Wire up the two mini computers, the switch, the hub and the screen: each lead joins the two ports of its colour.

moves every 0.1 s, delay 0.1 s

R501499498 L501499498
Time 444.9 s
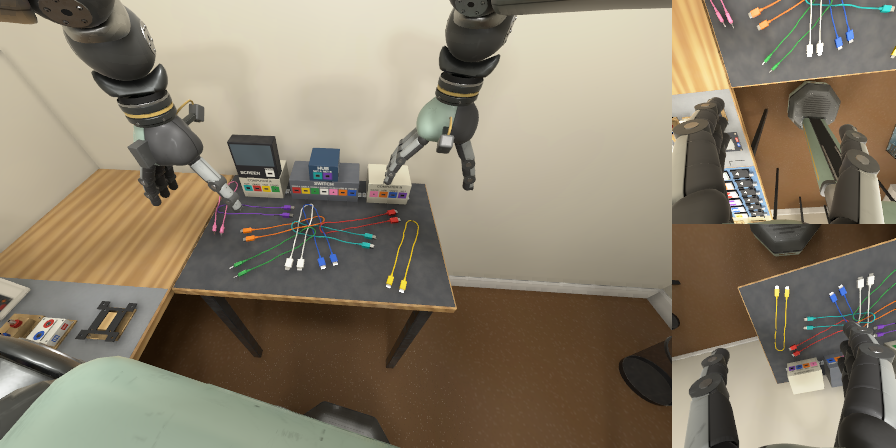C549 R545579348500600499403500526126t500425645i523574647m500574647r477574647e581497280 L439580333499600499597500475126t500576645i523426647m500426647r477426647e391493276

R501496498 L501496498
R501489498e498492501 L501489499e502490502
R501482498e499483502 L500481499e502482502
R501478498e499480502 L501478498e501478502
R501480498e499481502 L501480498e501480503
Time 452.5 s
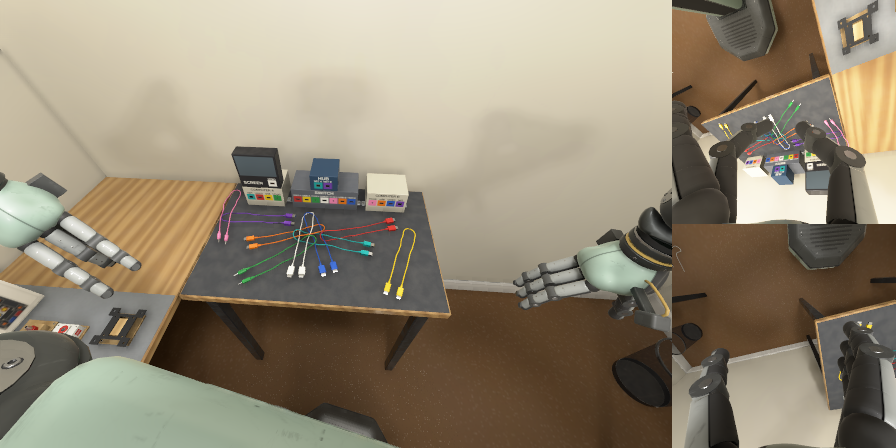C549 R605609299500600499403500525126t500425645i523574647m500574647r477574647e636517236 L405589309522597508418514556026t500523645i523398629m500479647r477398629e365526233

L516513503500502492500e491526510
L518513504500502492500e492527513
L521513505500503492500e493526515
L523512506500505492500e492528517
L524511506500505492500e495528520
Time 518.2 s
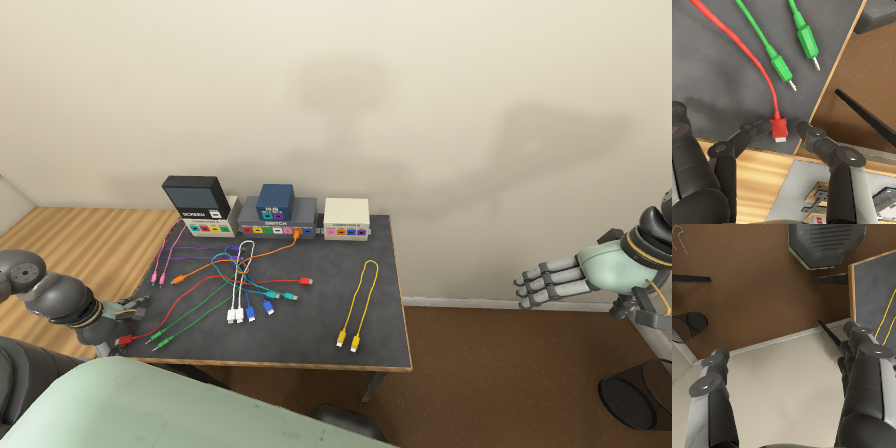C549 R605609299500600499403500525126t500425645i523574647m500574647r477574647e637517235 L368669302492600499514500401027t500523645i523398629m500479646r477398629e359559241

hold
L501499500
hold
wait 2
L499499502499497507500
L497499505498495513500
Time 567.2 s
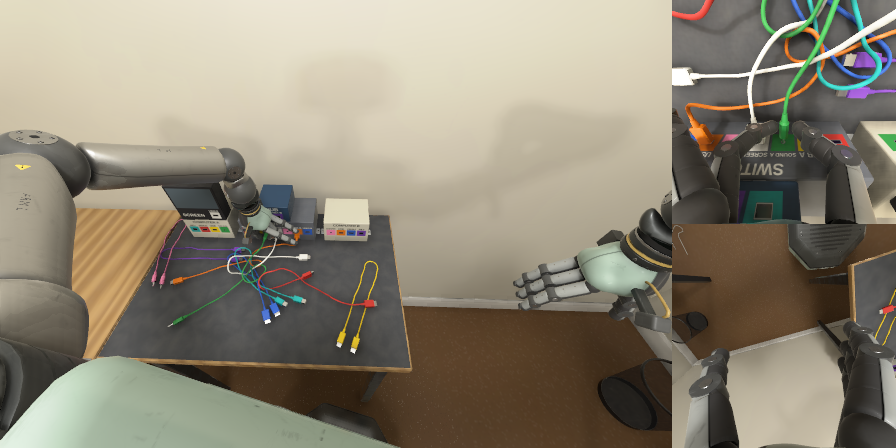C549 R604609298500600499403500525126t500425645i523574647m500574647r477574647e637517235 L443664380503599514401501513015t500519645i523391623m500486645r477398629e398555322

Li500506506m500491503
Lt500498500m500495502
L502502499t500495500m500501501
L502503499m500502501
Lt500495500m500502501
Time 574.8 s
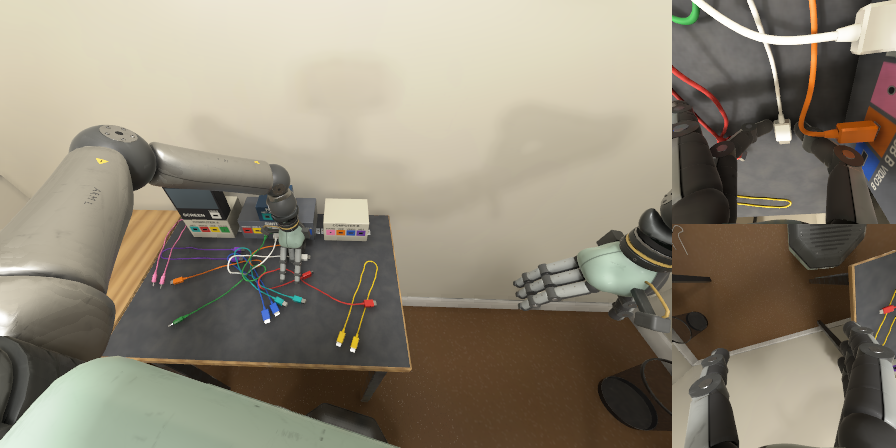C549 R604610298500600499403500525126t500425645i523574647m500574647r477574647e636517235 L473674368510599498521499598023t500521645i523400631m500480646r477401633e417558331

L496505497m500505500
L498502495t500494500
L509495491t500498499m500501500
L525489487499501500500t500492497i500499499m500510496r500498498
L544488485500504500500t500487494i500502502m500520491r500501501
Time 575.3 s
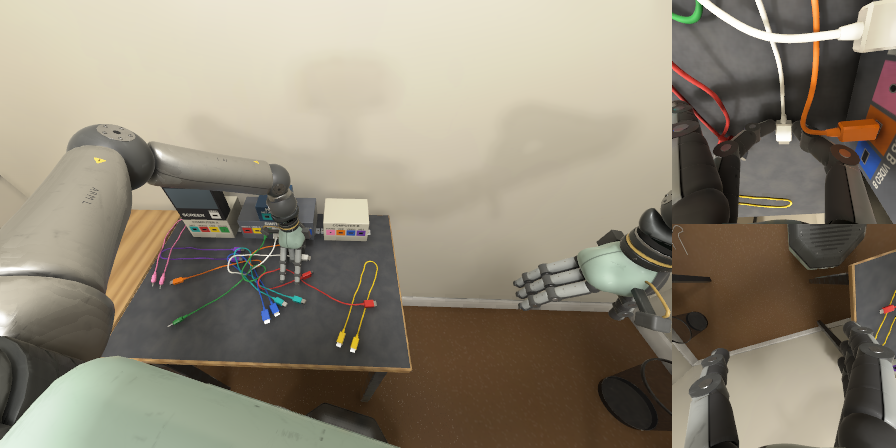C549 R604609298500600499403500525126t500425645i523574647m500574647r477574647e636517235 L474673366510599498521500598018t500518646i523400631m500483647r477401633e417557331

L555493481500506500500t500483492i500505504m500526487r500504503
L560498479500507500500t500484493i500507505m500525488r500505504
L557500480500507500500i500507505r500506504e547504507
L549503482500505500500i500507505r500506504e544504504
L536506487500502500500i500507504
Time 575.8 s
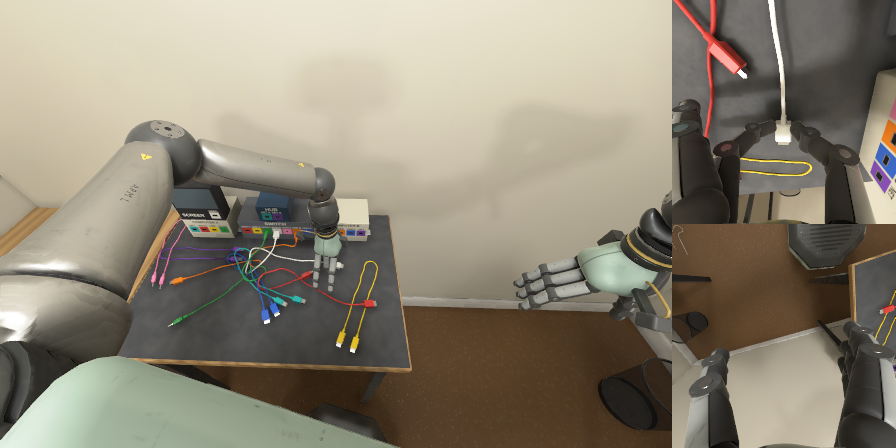C549 R604609298500600499403500525126t500425645i523574647m500574647r477574647e636517235 L503670356510599497532500595014t500516644i523407637m500484646r477407637e436558335

L520506492i500507504r500506503
L505505497
Li500506503r500506503
Lr500506503
Li500505502r500506503
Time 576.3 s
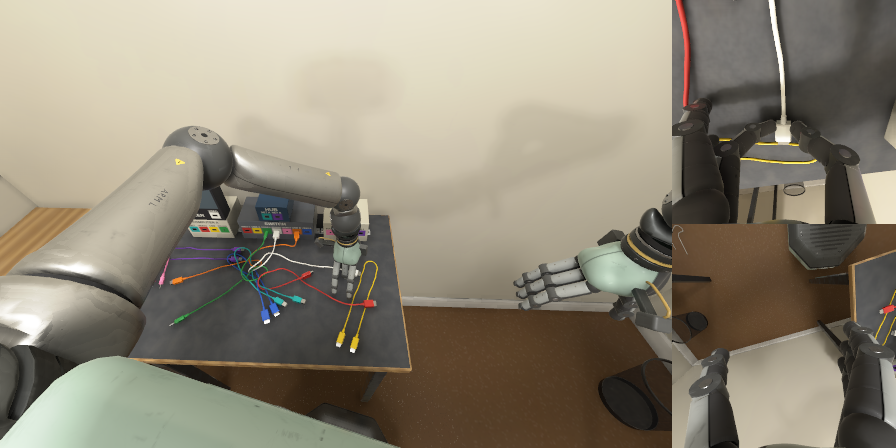C549 R604609298500600499403500525126t500425645i523574647m500574647r477574647e636517234 L513673352510599496533500594014t500516644i523416642m500484646r477415642e446561335

Li500504502r500505502
hold
hold
L498499500
L497499499
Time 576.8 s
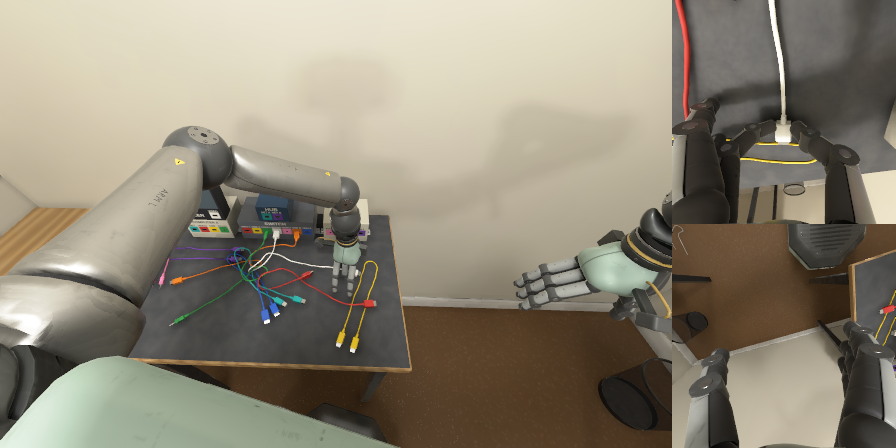C549 R604609298500600499403500525126t500425645i523574647m500574647r477574647e636517234 L513673352510599496533500594014t500516644i523422645m500484646r477422645e445561335

hold
hold
hold
L499499500t500492497m500513495
L499498500t500501500m500501500
Lm500499500
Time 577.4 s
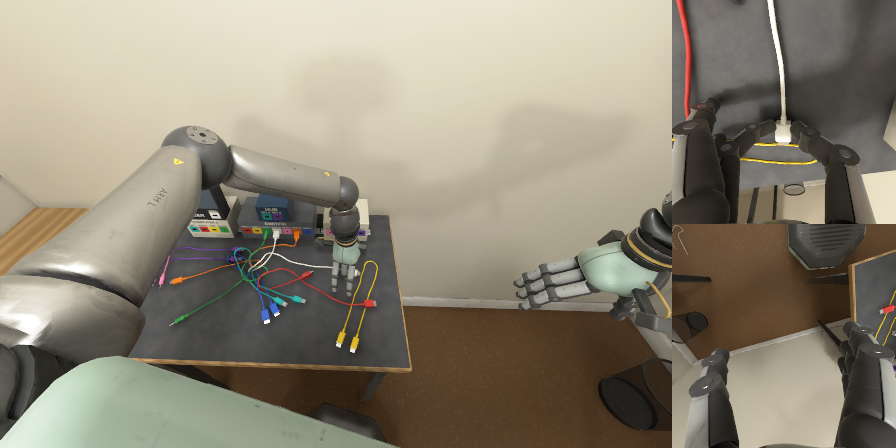C549 R604609298500600499403500525126t500425645i523574647m500574647r477574647e636517234 L512673352510599496533500594015t500516644i523422645m500484646r477422645e445561335

L499498499
L499498499t500501500m500500499
L499495499m500500499
L499482499500502500500t500504500m500497500
L498467498500505500500
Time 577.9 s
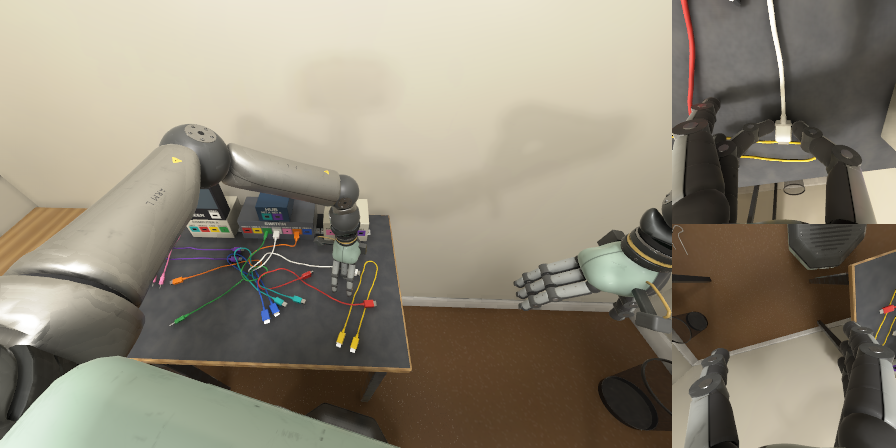C549 R604609298500600499403500525126t500425645i523574647m500574647r477574647e636517234 L512671352510599496533500594019t500519645i523422645m500482646r477422645e445560335

L488456493500511500500i500497499r500497499
L475456485500517500500t500502500i500486492r500486493
L458472478500522500500i500483490r500483491
L446491472499524501500t500501500i500483489r500485490e456482491
L441499469499526501500t500501500i500488491r500490492
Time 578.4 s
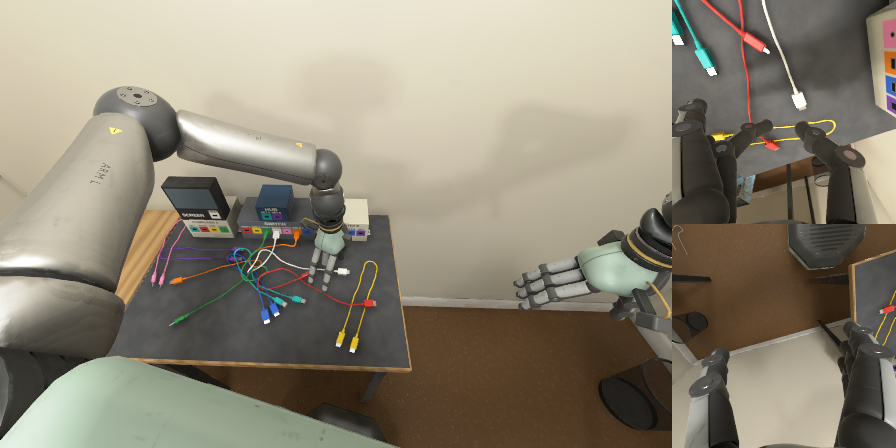C549 R604609298500600499403500525126t500425645i523574647m500574647r477574647e636517235 L498653345508600495560499580025t500522645i523408638m500479646r477408638e431546334

L443501469500526501500i500492494r500493494
L442503468500526500500r500491492
L442507467500525500500i500496496r500492493e449513478
L446514469500523501500i500498498r500496496e449527476
L448523472500520501500r500496496e455531474
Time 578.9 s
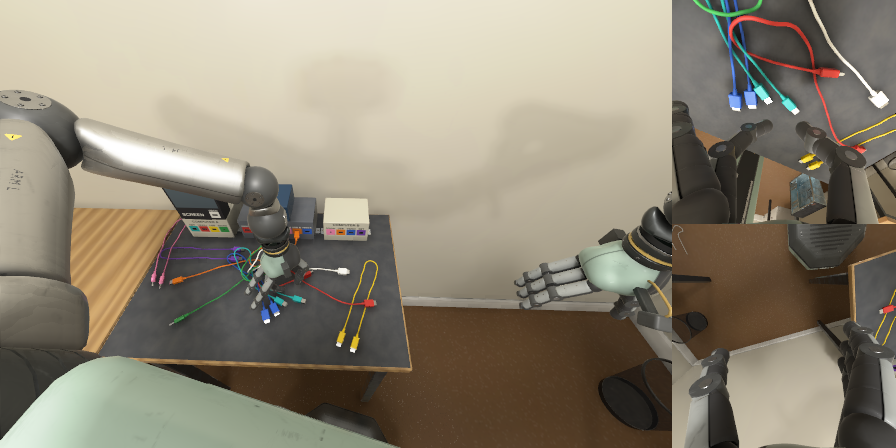C549 R604609298500600499403500525126t500425645i523574647m500574647r477574647e636517235 L467654329504600492590499543026t500523645i523398630m500479646r477400632e404544324

L460530479500514501500e469527480
Re499499502 L475530488500507501500r500498498e486521489
L489519494500503501500
L498506498
L501500499500500500500
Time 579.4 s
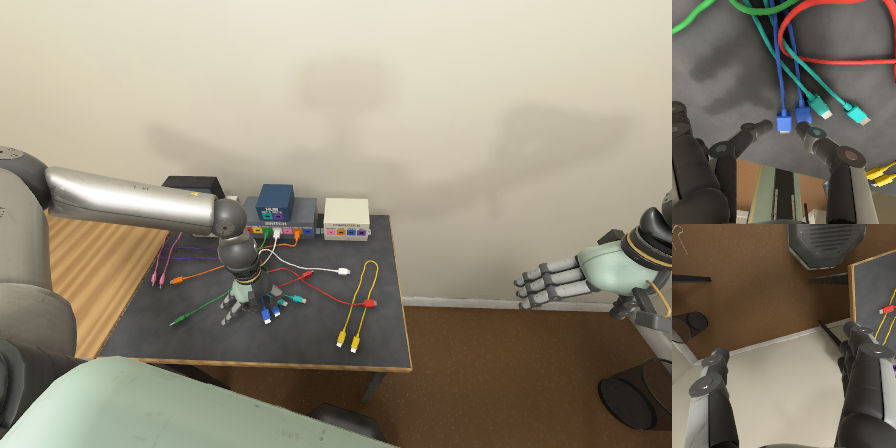C549 R605609298500600499403500525126t500425645i523574647m500574647r477574647e636517235 L452667321502600492597500526026t500523645i523398629m500479646r477402633e389557315

Lr500498498
L499499500
L495498505502500500500
L491498510504501501500r500497498
L489500511504502501500
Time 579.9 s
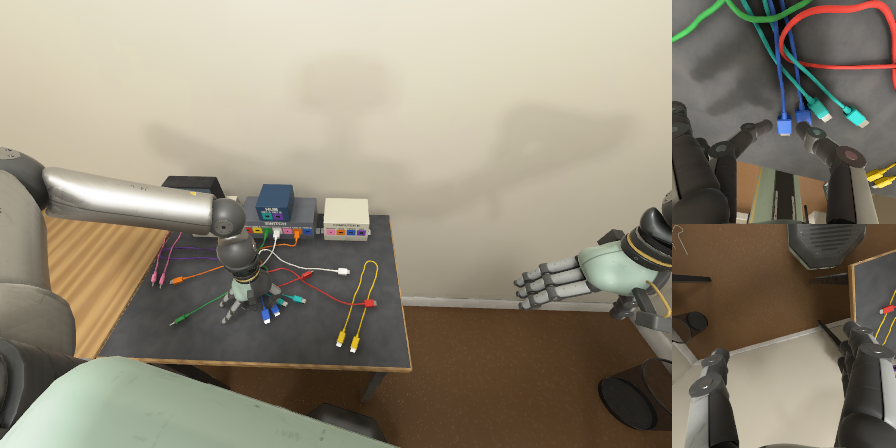C549 R604609298500600499403500525126t500425645i523574647m500574647r477574647e636517235 L451667323502600493597500525026t500523645i523398629m500479646r477404635e388557314

L489504511504501501500r500496497
L493509507503500501500r500495496
L499512502
L511508503
L518502505
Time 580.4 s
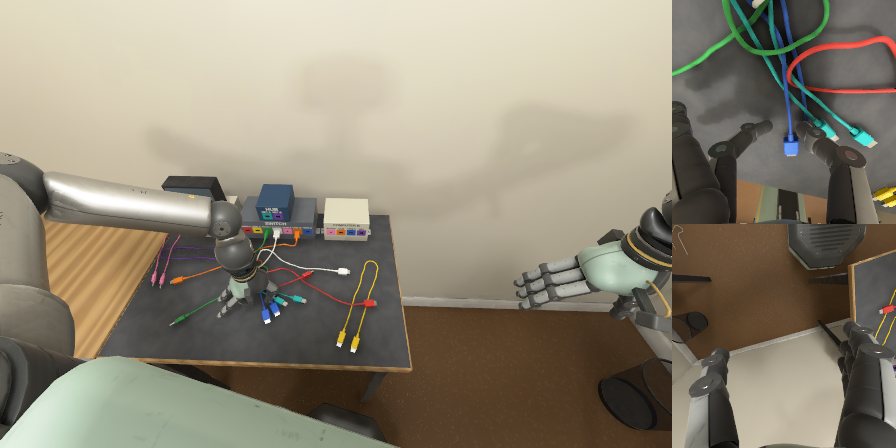C549 R604609298500600499403500525126t500425645i523574647m500574647r477574647e636517235 L448671327500600498597500524026t500523645i523398629m500479646r477398630e388558313

L511499494
L499499481
L495500478
L498500482
L499501490
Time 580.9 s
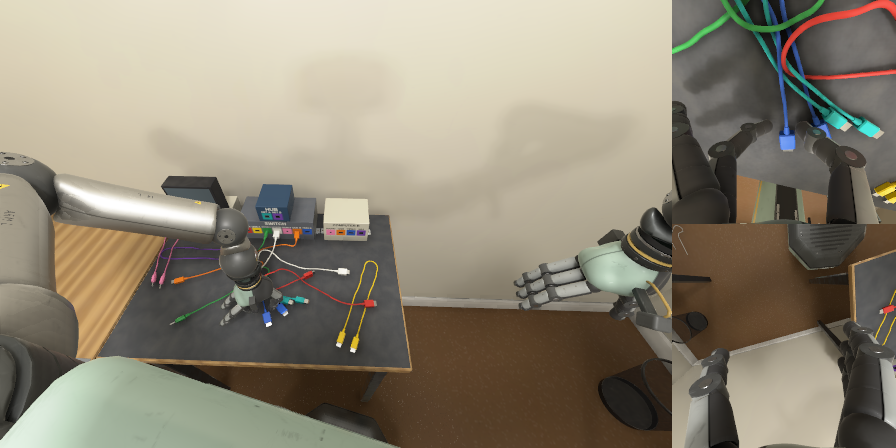C549 R604609298500600499403500525126t500425645i523574647m500574647r477574647e636517235 L451672321500600498597500524026t500523645i523398629m500479646r477397629e389559315

L498501496
hold
L499500499
hold
hold
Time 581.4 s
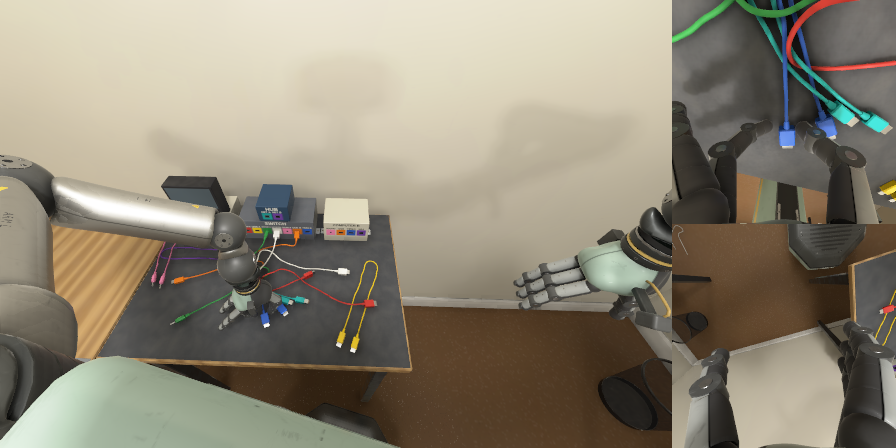C549 R604609298500600499403500525126t500425645i523574647m500574647r477574647e636517235 L451672320500600498597500524026t500523645i523398629m500479646r477397629e388560314

L501499501
L503498502
hold
L501499499
L502500494
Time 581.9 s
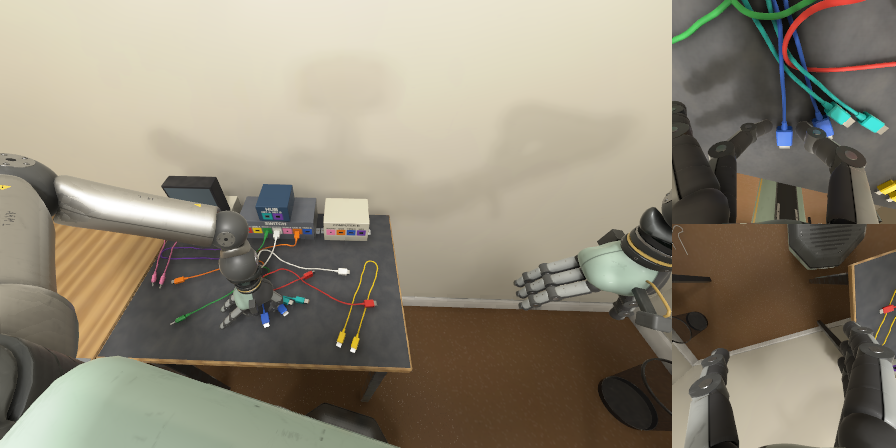C549 R604609298500600499403500525126t500425645i523574647m500574647r477574647e636517235 L451672320500600498597500524026t500523645i523398629m500479646r477397629e389560315

L503500491
L502500493
hold
hold
hold
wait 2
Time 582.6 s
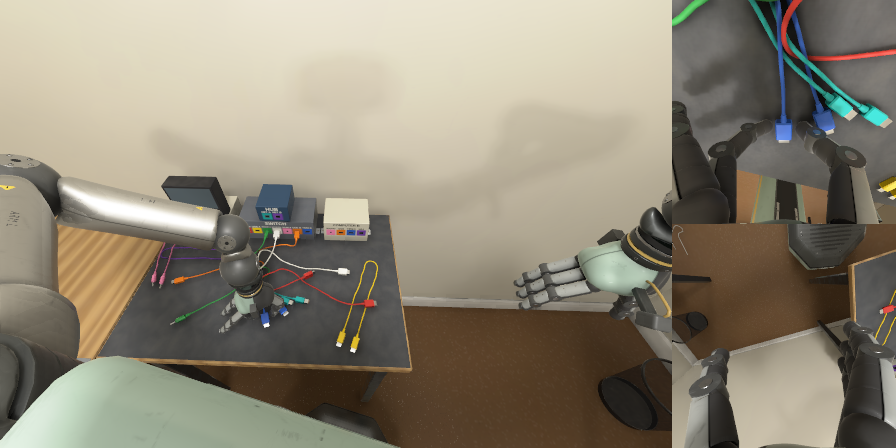C549 R604609298500600499403500525126t500425645i523574647m500574647r477574647e636517235 L453672318500600498597500524026t500523645i523398629m500479646r477397629e390560315

L500500499
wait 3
L500502500t500497500m500503500
L500505500t500495500m500504500
L499504500m500504500
Lt500496500m500504500
L497504501t500496500m500504500
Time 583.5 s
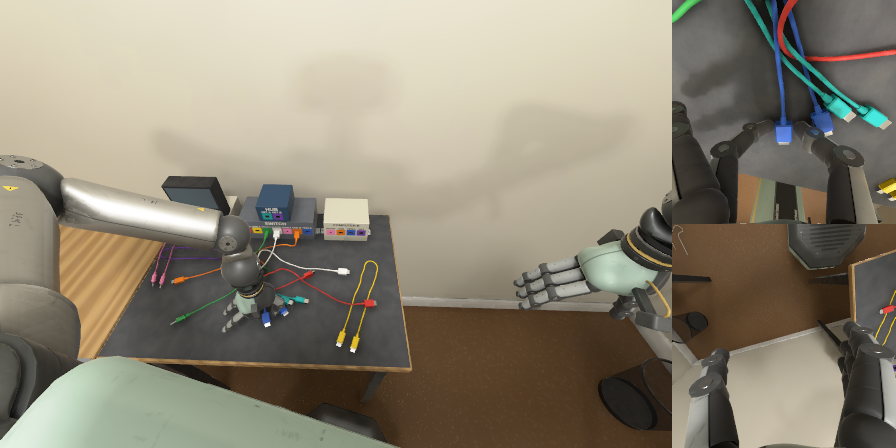C549 R604609298500600499403500525126t500425645i523574647m500574647r477574647e636517235 L453673319501600498597500524021t500520645i523398629m500482646r477397629e390561316

L497503501t500496500m500504500
L497501501t500499500m500501500
L497497500t500493498i500502502m500511496r500502502
L498482499500498500500t500486494i500506505m500521490r500505504
L502466497500493500500t500482492m500527486r500506505
